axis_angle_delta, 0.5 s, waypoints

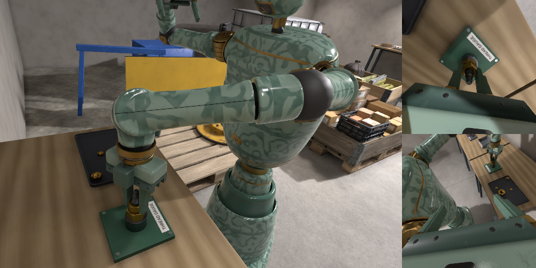R 302 -239 389, 13 77 -62, 98 -20 -4, 110. L 626 204 76, 1 0 -100, -48 88 0, 29. Camera 763 568 476, -53 -69 -50, -83 54 13

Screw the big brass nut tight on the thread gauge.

right position: 0.0 0.0 0.0
left position: 0.0 -0.1 0.5; rotation: -0.01 0.01 1.00 3.0; gripper: 4.2
